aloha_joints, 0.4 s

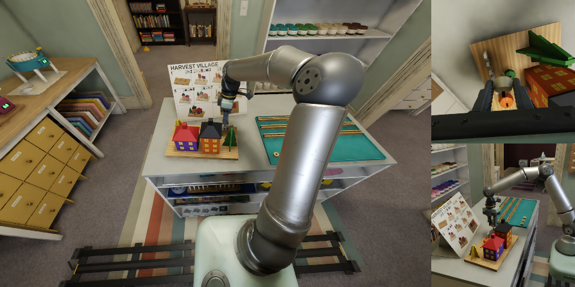R joints 21 29 39 93 -12 70 123, 536 83 112, -12 8 -99, -97 22 13, 32. Torso joints 485. Base. Head -2 51. Camera 8 148 590, 62 -2 -78, -3 -100 0
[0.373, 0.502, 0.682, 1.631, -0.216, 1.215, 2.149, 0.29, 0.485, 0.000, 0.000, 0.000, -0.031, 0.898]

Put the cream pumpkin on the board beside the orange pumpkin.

[0.433, 0.543, 0.798, 1.610, -0.045, 1.127, 1.949, 0.00, 0.485, 0.000, 0.000, 0.000, -0.032, 0.898]
